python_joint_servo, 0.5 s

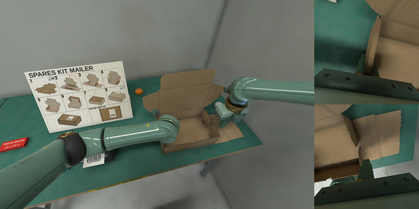R joints 99 51 -115 100 110 -80 60, 470 -289 897, -1 -1 -100, 20 -98 0, 0. L joints 56 6 -82 90 62 -113 127, 462 -14 825, 41 9 -91, 20 -98 0, 9. Torso joints 344. Base. Head 0 47. Camera 143 0 1381, 68 0 -73, 0 -100 0
right.servo_j([1.728, 0.896, -2.011, 1.751, 1.919, -1.389, 1.046])
right.gripper.move(0.000)
left.servo_j([0.980, 0.112, -1.433, 1.566, 1.078, -1.964, 2.217])
left.gripper.move(0.009)
torso.move(0.344)
base.move(0.000, 0.000, 0.000)
head.move(0.001, 0.819)

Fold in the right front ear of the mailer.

right.servo_j([1.653, 0.867, -1.991, 1.602, 1.915, -1.341, 0.910])
left.servo_j([0.947, 0.405, -1.420, 1.841, 1.071, -1.930, 2.150])
left.gripper.move(0.000)
head.move(0.001, 0.821)
